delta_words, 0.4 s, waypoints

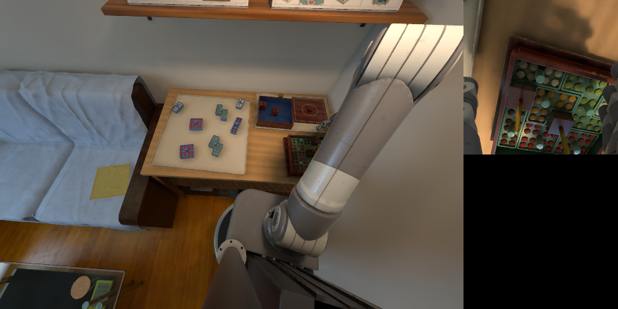R 498 684 432, 0 100 -6, 18 -5 -98, 152, tips 0 -90 177, 30 91 178, 0 90 178, -30 91 178. Base. Camera 788, 0 89 45, 100 0 0

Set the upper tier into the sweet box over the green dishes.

R up 8 close 20t500512499i500484500m500485499r500483500 B500500501
